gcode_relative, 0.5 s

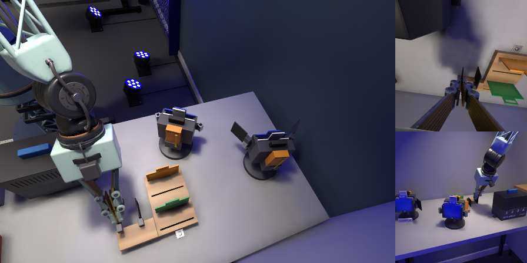R 380 -827 77, 0 -52 -85, 100 0 0, 2. Camera 491 -982 714, 25 44 -86, 94 -34 10

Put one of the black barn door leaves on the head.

G91 G1 X-0.2 Y0.7 Z14.3 A0.0 B0.0 C0.0 S0.0
